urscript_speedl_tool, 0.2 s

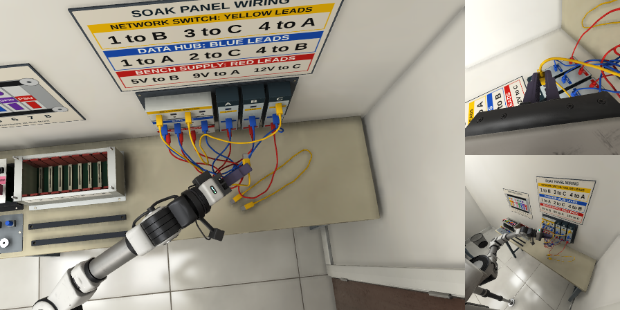R 28 920 200, 77 27 58, -29 95 -6, 12. Base. Camera 1189, 0 97 25, 100 0 0

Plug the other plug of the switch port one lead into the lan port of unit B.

speedl(in_tool([-0.129, -0.038, 0.162, 0.77, 0.27, -0.34]), a=5)
rq_move(255)
set_base([0.000, 0.000, 0.00])
